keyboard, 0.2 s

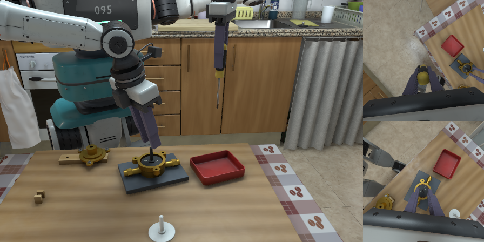R -74 366 631, 20 97 16, 64 0 -77, 28. L 114 233 852, 0 100 0, -35 0 -94, 28. Base. Camera 484, 0 45 89, 100 0 0

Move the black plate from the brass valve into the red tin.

R> f5 L> x28
